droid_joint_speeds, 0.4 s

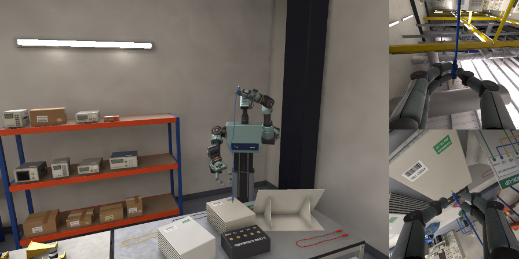R joints 35 -1 103 24 -109 -79, 615 -140 286, 42 40 -82, -14 92 37, 24, tips 0 -21 145, 12 20 146, -12 20 146. L joints 90 -15 65 48 -51 -111, 671 -64 897, 56 -75 35, 80 61 3, 5, tips 0 12 144, 12 -11 146, -12 -11 146. Torso joints 823. Base. Camera 2079 -95 939, -97 -17 -19, -16 99 -2

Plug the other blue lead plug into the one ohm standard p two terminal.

[-0.03, 0.00, -0.03, 0.00, 0.03, -0.01, 0.81, 0.000, 0.000, 0.000, 0.000, 0.000, 0.000, 0.000, 0.000, 0.000, -0.23, -0.08, 0.05, 0.27, -0.01, -0.21, 1.00, 0.000, 0.000, 0.000, 0.000, 0.000, 0.000, 0.000, 0.000, 0.000, 0.000, 0.000, 0.000, 0.000]
